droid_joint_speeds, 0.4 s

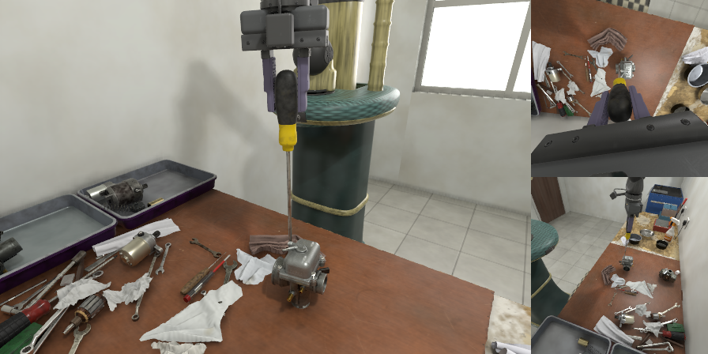R joints 4 42 50 86 -32 67 -153, 541 239 347, 0 3 -100, -40 91 3, 33. Torso joints 724. Camera 924 500 437, -71 -57 -41, -61 79 -3

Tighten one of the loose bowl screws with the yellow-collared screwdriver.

[-0.11, -0.07, -0.22, 0.02, 0.15, -0.08, 0.75, 0.79, 0.000]
